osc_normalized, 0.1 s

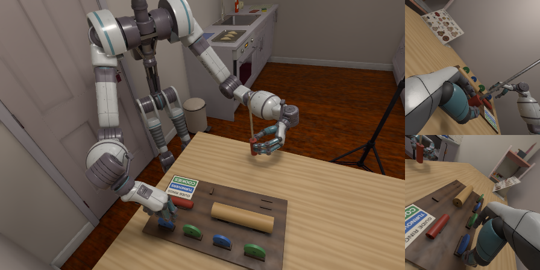R 748 -346 102, 0 0 -100, 80 60 0, 46, tips 22 12 153, 21 103 154, 9 54 93. L 702 138 117, -37 -92 -15, -93 37 1, 23, tips 21 -36 153, 29 -79 155, 5 -80 155. Base. Camera 1195 -381 773, -68 36 -64, 55 83 -11

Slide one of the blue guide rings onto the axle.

[-0.006, -0.001, -0.054, 0.012, 0.006, 0.001, 0.23, 0.000, 0.000, 0.000, 0.000, 0.000, 0.000, 0.000, 0.000, 0.000, 0.000, 0.000, 0.000, 0.000, 0.000, 0.000, 0.86, 0.000, 0.000, 0.000, 0.000, 0.000, 0.000, 0.000, 0.000, 0.000, 0.000, 0.000, 0.000]
